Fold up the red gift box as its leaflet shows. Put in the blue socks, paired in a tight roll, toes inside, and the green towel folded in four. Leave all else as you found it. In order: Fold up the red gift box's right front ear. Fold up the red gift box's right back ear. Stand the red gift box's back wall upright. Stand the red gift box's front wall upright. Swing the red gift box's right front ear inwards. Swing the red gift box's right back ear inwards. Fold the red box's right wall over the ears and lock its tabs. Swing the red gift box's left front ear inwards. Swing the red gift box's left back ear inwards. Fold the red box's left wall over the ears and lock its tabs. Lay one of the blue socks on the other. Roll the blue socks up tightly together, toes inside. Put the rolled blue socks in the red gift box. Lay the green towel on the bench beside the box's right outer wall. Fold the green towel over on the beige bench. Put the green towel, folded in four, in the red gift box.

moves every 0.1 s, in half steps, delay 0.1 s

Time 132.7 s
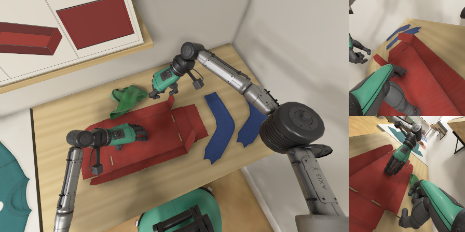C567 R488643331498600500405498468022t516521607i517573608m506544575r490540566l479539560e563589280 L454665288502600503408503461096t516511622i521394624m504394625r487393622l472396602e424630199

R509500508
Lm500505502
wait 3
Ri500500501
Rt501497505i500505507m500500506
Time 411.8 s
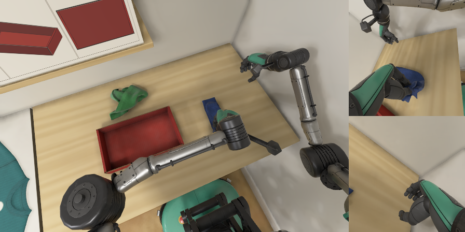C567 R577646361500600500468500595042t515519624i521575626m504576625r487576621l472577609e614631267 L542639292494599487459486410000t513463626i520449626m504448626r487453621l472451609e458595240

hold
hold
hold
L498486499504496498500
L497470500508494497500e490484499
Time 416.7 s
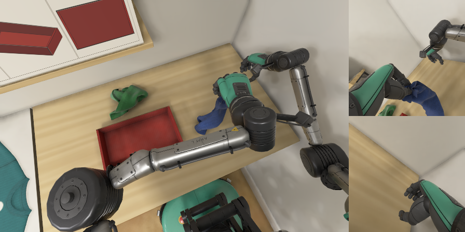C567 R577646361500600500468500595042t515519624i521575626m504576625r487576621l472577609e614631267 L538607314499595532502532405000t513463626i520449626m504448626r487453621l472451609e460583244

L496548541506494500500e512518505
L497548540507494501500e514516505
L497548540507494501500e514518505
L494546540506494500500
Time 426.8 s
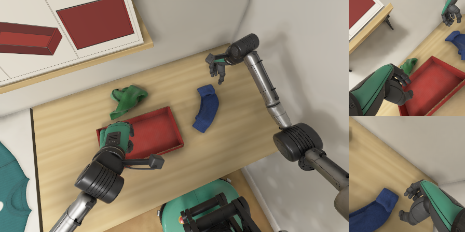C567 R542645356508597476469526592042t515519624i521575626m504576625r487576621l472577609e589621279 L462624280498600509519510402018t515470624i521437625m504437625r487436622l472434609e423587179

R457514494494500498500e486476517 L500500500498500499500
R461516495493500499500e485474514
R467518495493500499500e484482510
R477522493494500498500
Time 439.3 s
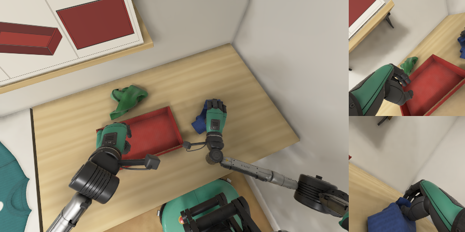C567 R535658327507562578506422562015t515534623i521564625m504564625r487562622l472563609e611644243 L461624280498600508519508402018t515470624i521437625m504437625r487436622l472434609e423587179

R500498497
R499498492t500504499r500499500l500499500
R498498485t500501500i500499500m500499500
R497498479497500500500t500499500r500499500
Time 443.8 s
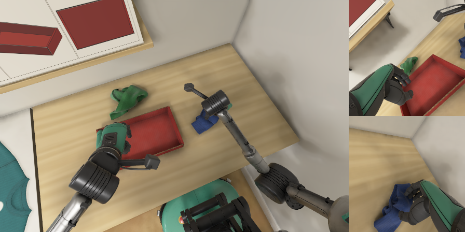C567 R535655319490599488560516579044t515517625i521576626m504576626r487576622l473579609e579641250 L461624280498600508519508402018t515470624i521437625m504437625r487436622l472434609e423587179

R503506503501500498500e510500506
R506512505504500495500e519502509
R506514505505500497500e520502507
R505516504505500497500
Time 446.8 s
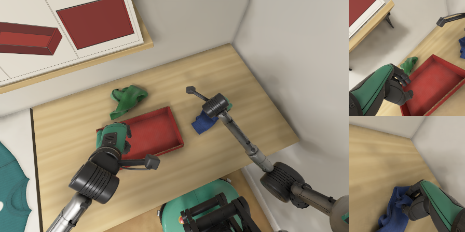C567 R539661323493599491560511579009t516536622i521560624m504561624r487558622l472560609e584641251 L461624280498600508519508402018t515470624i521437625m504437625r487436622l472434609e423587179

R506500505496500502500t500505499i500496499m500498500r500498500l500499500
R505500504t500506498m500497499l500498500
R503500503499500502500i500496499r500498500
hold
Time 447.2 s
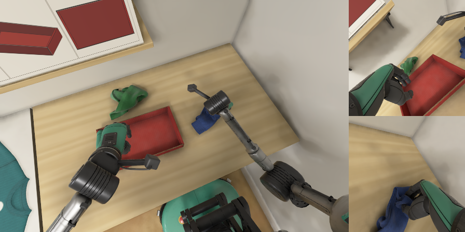C567 R539662324492599489560513579007t516537623i521559624m504559624r487556622l472558609e584641252 L461624280498600508519509402018t515470624i521437625m504437625r487436622l472434609e423587179

Rm500498500
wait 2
R500494503505496497500t501507498i499496499
R499488504511492494500
R499484507516488490500l500499500
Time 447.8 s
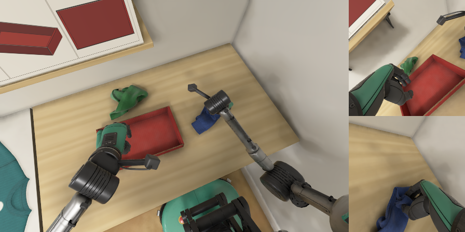C567 R539661324492599490559513580007t516537623i521559625m504559625r487555622l472557609e585641252 L461624280498600508519508402018t515470624i521437625m504437625r487436622l472434609e423587179

R501482508520484486500t500507498i500495499m500498499r500499499
R501484508523482486500
R499488507523482489500m500497499
R499490507523482489500t500507498
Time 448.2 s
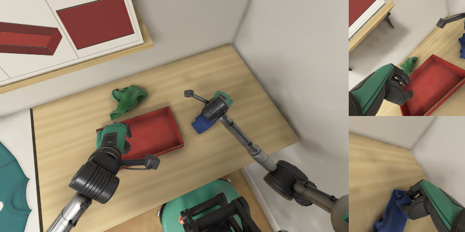C567 R540658326502600503551497586007t516537623i521559625m504559625r487555621l472556609e588641253 L461624280498600508519508402018t515470624i521437625m504437625r487436622l472434609e423587179

R501492508523482489500
R501492508525482490500i500494498r500499500l500499500
R501494508525482490500t500507498
R501496508525482490500
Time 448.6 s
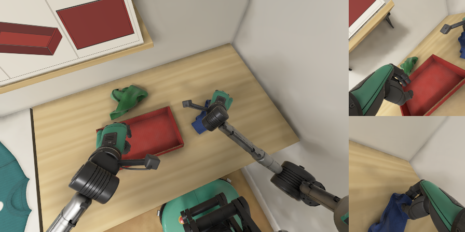C567 R540656329508598520539478589006t516537623i521559625m504559625r487554621l472556609e595642252 L461624280498600508519508402018t515470624i521437625m504437625r487436622l472434609e423587179

R501498508525482490500
R502500510525482493500e541498501
R502502510525482495500t500507498e544496501
R502502510525482495500
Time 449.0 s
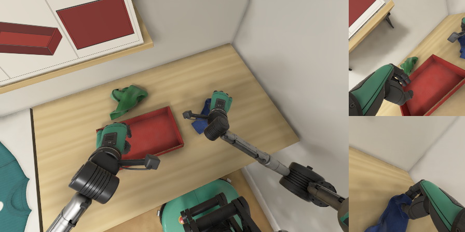C567 R540655331511592538526460588006t516538623i521559625m504559625r487554621l472555609e602642252 L461624280498600508519508402018t515470624i521437625m504437625r487436622l472434609e423587179

R502502510527482497500m501497499
R501504511527482497500
R499506510528482495500
R501506511527482494500
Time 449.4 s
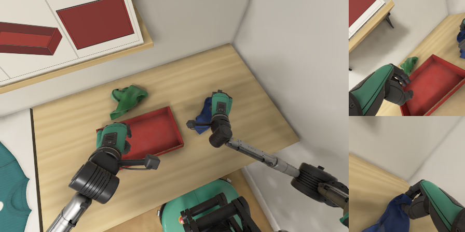C567 R540656334507583555514444582006t517538623i521559625m504558625r487554621l472555609e611641251 L461624280498600508519509402018t515470624i521437625m504437625r487436622l472434609e423587179

R501506508525484495500
R501506508521486497500
R500504506514490499500
R500502503508494499500
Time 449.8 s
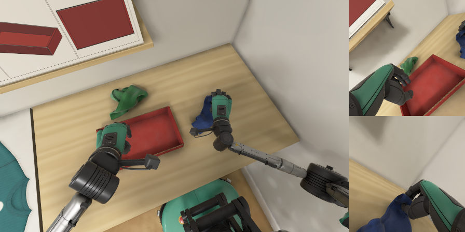C567 R540656336503572569503430572006t517538623i521559625m504558625r487554621l472555609e617640251 L461624280498600508519508402018t515470624i521437625m504437625r487436622l472434609e423587179

R500500500503498500500
hold
hold
hold
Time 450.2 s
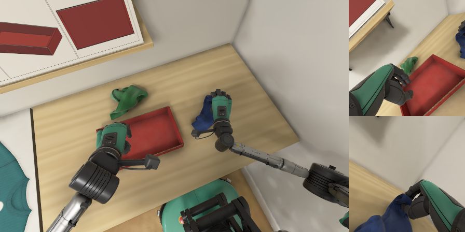C567 R539657337502569572501428569006t517538623i521559625m504558625r487554621l472555609e618639251 L461624280498600508519508402018t515470624i521437625m504437625r487436622l472434609e423587179

R500500497503502500500
R498502493506504500500
R498506487508506499500
R498506485511506499500
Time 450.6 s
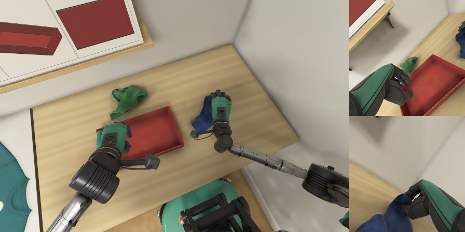C567 R539657336503568574503426568006t517538623i521559625m504558625r487554621l472555609e617640251 L461624280498600508519508402018t515470624i521437625m504437625r487436622l472434609e423587179

R496508483511508499500
R493508483510508498500
R495506485507508498500
R496504483506508500500
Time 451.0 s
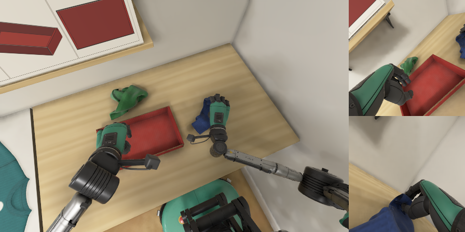C567 R539658333507562578506422562006t517538623i521559625m504558625r487554621l472555609e614641249 L461624280498600508519508402018t515470624i521437625m504437625r487436622l472434609e423587179

R496504486504508501500
R498504490503506500500
hold
hold
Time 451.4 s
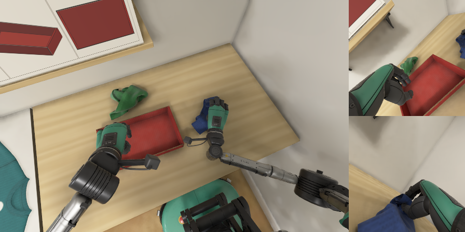C567 R538659330511560579509420560006t517538623i521559625m504558625r487554621l472555609e611643247 L461624280498600508519508402018t515470624i521437625m504437625r487436622l472434609e423587179

hold
R500498500t499506498i499495498m500498499l500501500
R500496500t499500500i500500499m500501500r500505501l500505500
R501494498t499493501i500505500m500505500r500509500l499510500
R500494497t499491501i500506500m500506500r501511500l500510500
R500496494t499491501i500505500m500506500l500508500
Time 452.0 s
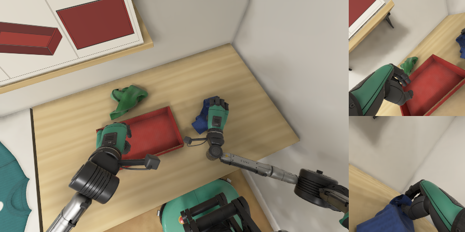C567 R538658330511560579508420560013t516534624i521562625m504562625r487560622l472562609e611643247 L461624280498600508519508402018t515470624i521437625m504437625r487436622l472434609e423587179

R498496493t499495500m500503500r500504500l501504500
R498496490t500498500
R499496486496500502500
R497494479492500501500t500501500
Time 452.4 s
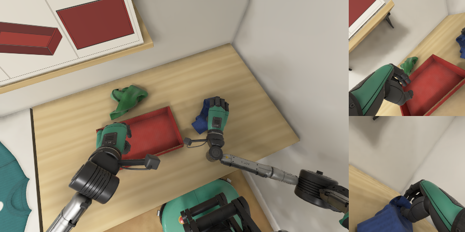C567 R538658329511560579508420560023t515528624i521566625m504566625r487566622l473568609e612643247 L461624280498600508519508402018t515470624i521437625m504437625r487436622l472434609e423587179

R497490473489502501500i500501500r500498500l500498500
R497488473485502502500t500505499i500498500m500499500r500495500l500495500
R498486477482500503500t501509498i500496499m500498499e501500496
R499480489476500503500t501510497i500495499m500497499e500498503
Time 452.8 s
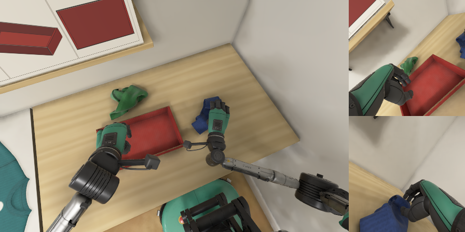C567 R537656323511568573510426567020t515530624i521565625m504565625r487563622l472565609e612644244 L461624280498600508519508402018t515470624i521437625m504437625r487436622l472434609e423587179

R500476500469500505500t500496501i500501500m500501500r500504500l500504500
R500472506466500505500i500503501
R500472506466498505500m500502501
R502474507466498505500
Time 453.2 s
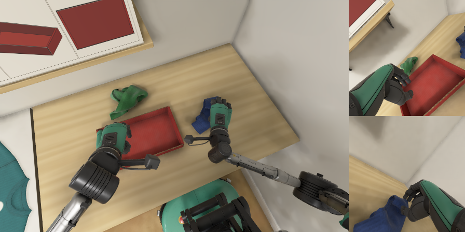C567 R537652322508581557511442581020t515530624i521565625m504565625r487565622l472567609e611644245 L461624280498600508519508402018t515470624i521437625m504437625r487436622l472434609e423587179

R502476507466498505500
R502482510466498505500
R502484513468498504500
R502488515468496504500
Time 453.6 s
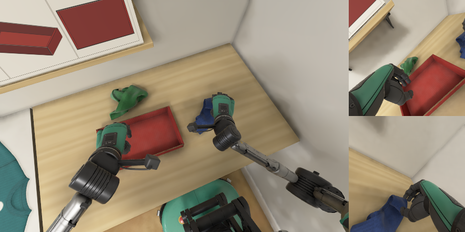C567 R538648323504593537511463592022t515528624i521565625m504566625r487566622l472568609e606643247 L461624280498600508519509402018t515470624i521437625m504437625r487436622l472434609e423587179

R504488520468496504500e475490531
R504492522466496505500
R503492524468496504500
R501494520473496503500
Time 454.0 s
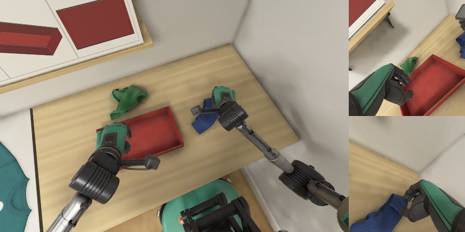C567 R538647327501599515509485599022t515528624i521565625m504566625r487566622l472568609e601642253 L461624280498600508519508402018t515470624i521437625m504437625r487436622l472434609e423587179

R502496515482498503500 L500498500
hold
R500498503497500500500
hold
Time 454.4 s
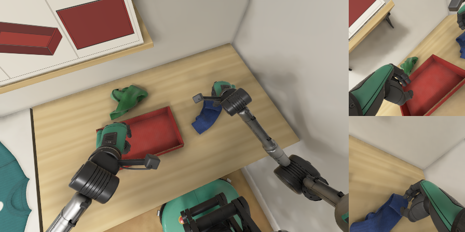C567 R538646329500600504507496600022t515528624i521565625m504566625r487566622l472568609e597640257 L461624280498600508519508402018t515470624i521437625m504437625r487436622l472434609e423587179

R500500500
hold
hold
R500504503497504500500t500494500i500506500m500506500r500506500l500506500e501496508
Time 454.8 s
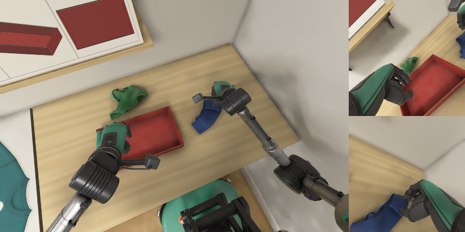C567 R538646329500600503507497600022t515528624i521565625m504566625r487566622l472568609e596640257 L461624280498600508519508402018t515470624i521437625m504437625r487436622l472434609e423587179

R499510507493510502500t500493500i500507500m500507500r500507500l500507500e498492517
R498516511489516501500e494488522
R499520513486520501500e486488519
R499520513485522502500e487486521
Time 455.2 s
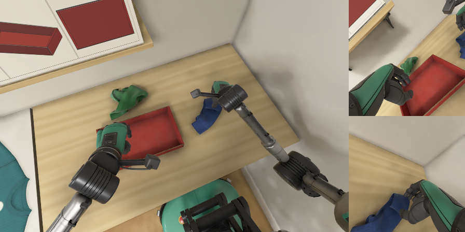C567 R538648330500600498515502599035t515522624i521572625m504572625r487572622l472574609e596639260 L461624280498600508519508402018t515470624i521437625m504437625r487436622l472434609e423587179

R501522508486520504500e493486520
R502524507489516504500e497490513
R503526505490514502500e496496505
R502526504493510502500e497498503
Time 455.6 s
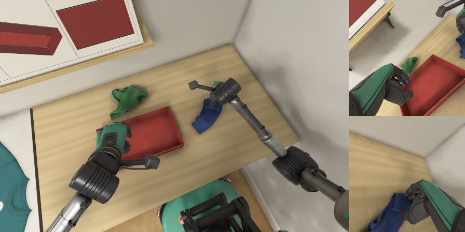C567 R538653332496599488528512595036t515522624i521572625m504573625r487573622l472575609e594636263 L461624280498600508519509402018t515470624i521437625m504437625r487436622l472434609e423587179

R502524501496508502500e503500503
R502524501
R500524500
R500520500500500500500
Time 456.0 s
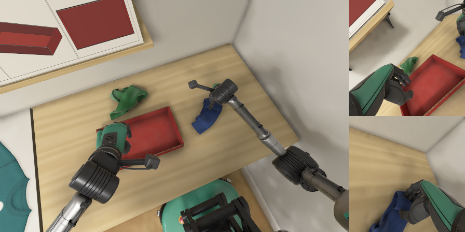C567 R538659333495599486532515593036t515522624i521572625m504573625r487573622l472575609e594636264 L461624280498600508519508402018t515470624i521437625m504437625r487436622l472434609e423587179

R501514498
hold
R500502500
hold
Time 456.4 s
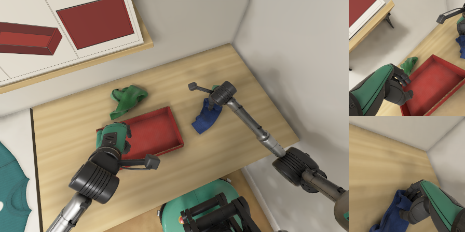C567 R538661333495599486532515593036t515522624i521572625m504572625r487573622l472575609e595637263 L461624280498600508519509402018t515470624i521437625m504437625r487436622l472434609e423587179

hold
R500502497505500497500m499500500
R500504497511500496500
R500504497515500495500
R500502497514500496500
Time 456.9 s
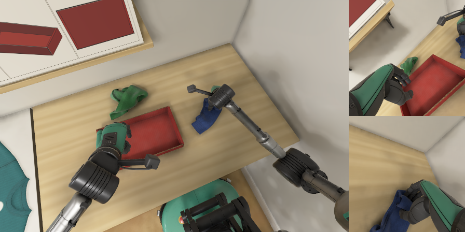C567 R538661333497600491532510594036t515521624i521572625m504572625r487573622l472575609e595637262 L461624280498600508519508402018t515470624i521437625m504437625r487436622l472434609e423587179

R500502497508500497500
R500502500
Rm500500501
Ri499501501
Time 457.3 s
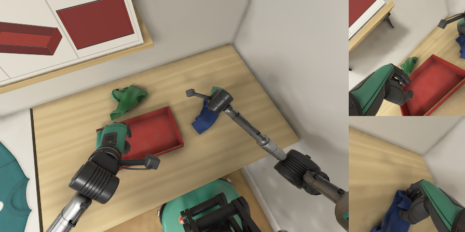C567 R538662332499600496533504594035t515521624i521572625m503572625r487573622l472575609e596638261 L461624280498600508519508402018t515470624i521437625m504437625r487436622l472434609e423587179

Rm501501501
Ri500500501m501499500r500499500l500499500
R502500501t500505500i500494500m500494500r500495500l500495500
R503502505497500500500i501492499
R503502508496500502500i500492499m500494500r500495500l500495500
R502502507496500502500t500504500i500493499m500494499r500495500l500495500
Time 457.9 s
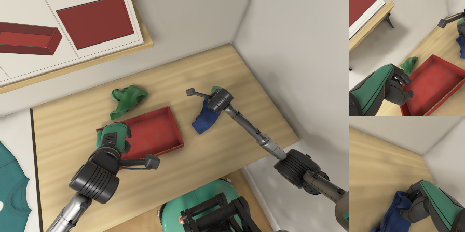C567 R538662333499600495533505594026t515525624i521566626m504567625r487568622l472570609e596638261 L461624280498600508519509402018t515470624i521437625m504437625r487436622l472434609e423587179

R503500505496500502500i500495500m500495500r500495500l500495500
R503500505496500502500t500504500i500495500m500495500r500495500l500495500
R502500507496500502500t500504500i500495500m500496500r500495500l500495500
R502502507496500502500t500504500i500495500m500495500r500495500l500495500
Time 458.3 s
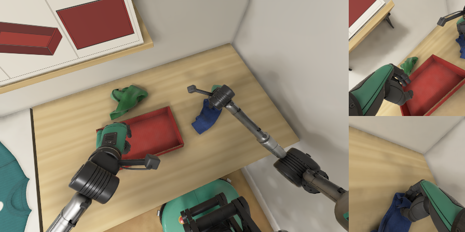C567 R539662334497600492532508594016t515529624i521560626m504560625r487562622l472564609e596637262 L461624280498600508519509402018t515470624i521437625m504437625r487436622l472434609e423587179

R502502504496500502500t500505500i500494500m500495500r500495500l500495500
Rt500505500i500494500m500495500r500495500l500495500
Rt500506500i500493500m500495500r500495500l501495500
Rt500507500i500492499m500494500r500495500l501495500
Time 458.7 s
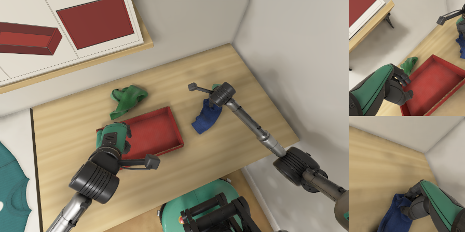C567 R539662335497599490532510594009t515531625i521555626m504556626r487556622l472558609e595636263 L461624280498600508519509402018t515470624i521437625m504437625r487436622l472434609e423587179

Rt500503499i500492498m500494499r500495500l500495500
Rm500493499r500494500l500495500
Rt500511497m500497498l500495500
Rt501518496i499493498m501497498
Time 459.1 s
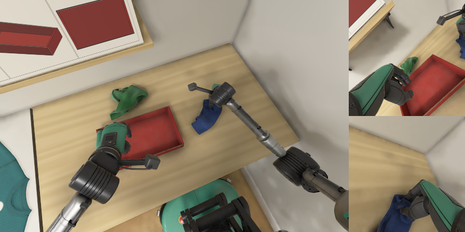C567 R539662335497599490532511594007t515529626i522551626m504551626r487549622l472551609e595636263 L461624280498600508519508402018t515470624i521437625m504437625r487436622l472434609e423587179

Rt501523494i499490496m501496497
R500500500t501523494
Rt501522493
R502500501503500500500
R502496501508500497500
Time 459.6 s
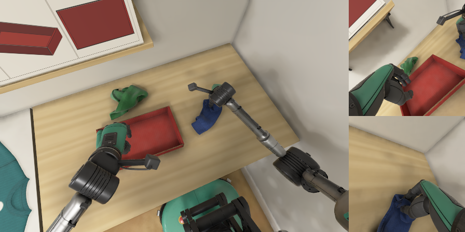C567 R539662335497599490532511594006t516532626i523553626m504553626r487548622l472549609e595636263 L461624280498600508519509402018t515470624i521437625m504437625r487436622l472434609e423587179

R500490500515498495500
R499484502524494491500
R499484502529494491500
R500484500531494492500
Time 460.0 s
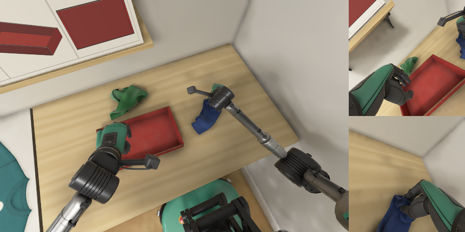C567 R539660336500600500531500595005t516533626i523553627m504553626r487548622l472549609e597637262 L461624280498600508519508402018t515470624i521437625m504437625r487436622l472434609e423587179

R500488500531496492500
R499488502532496491500i497487495
R500492500530496489500
R500492500530494489500
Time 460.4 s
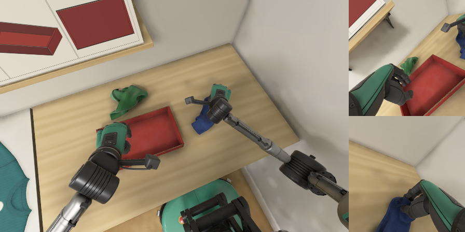C567 R539657336506598521527478594005t516533625i523554627m504554626r487548622l472549609e601638260 L461624280498600508519508402018t515470624i521437625m504437625r487436622l472434609e423587179

R500494500531496492500
R498496499531496492500
R498500499531496492500
R500502500532496491500e518498497
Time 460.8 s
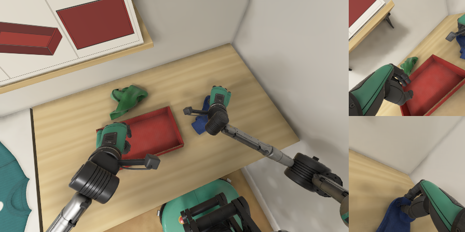C567 R539656337511590542523457587005t515534625i521554627m504554627r487548622l472549609e605639259 L461624280498600508519508402018t515470624i521437625m504437625r487436622l472434609e423587179

R501502498532498491500
R500502497532498494500
R500504497532496494500
R500504497531496492500
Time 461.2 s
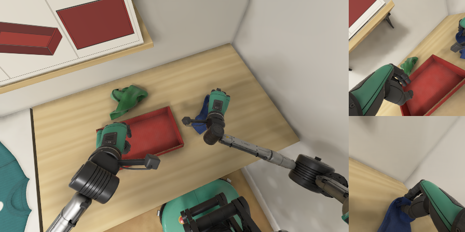C567 R539656337514578561518438576005t516534625i521554627m504554627r487548622l472549609e608639258 L461624280498600508519509402018t515470624i521437625m504437625r487436622l472434609e423587179

R500504497528498492500
R498502499524498494500
R498502499517498496500
hold
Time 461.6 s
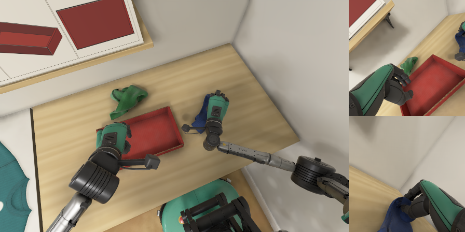C567 R539656338516564575514423563005t516534625i521554627m504554627r487548622l472549609e609639257 L461624280498600508519508402018t515470624i521437625m504437625r487436622l472434609e423587179

hold
hold
R500500497
R500502494501500498500
R499504489503500500500
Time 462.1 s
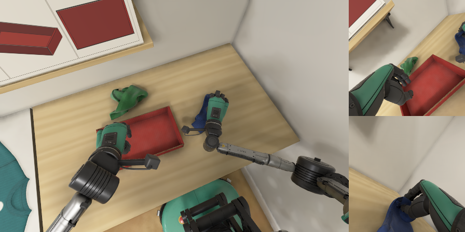C567 R539656338517561577513421560005t516534625i521555627m504554627r487548622l472549609e609639257 L461624280498600508519508402018t515470624i521437625m504437625r487436622l472434609e423587179

R498504487506500500500
R498504487
R498504487503500500500
R499506486
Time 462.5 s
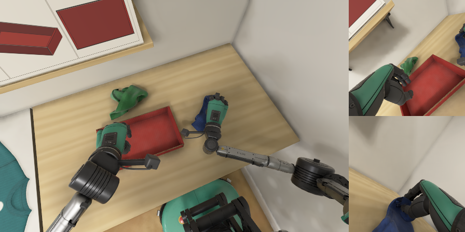C567 R539657335517559579513420558005t516534625i521555627m504554627r487548622l472549609e609640256 L461624280498600508519508402018t515470624i521437625m504437625r487436622l472434609e423587179

R496506486501500498500
R496506486
R498504487
R498504490
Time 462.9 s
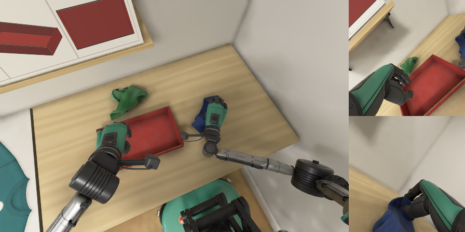C567 R538658333517559579512419557005t516534625i521555627m504554627r487548622l472549609e609640255 L461624280498600508519508402018t515470624i521437625m504437625r487436622l472434609e423587179

R498502493
hold
hold
hold
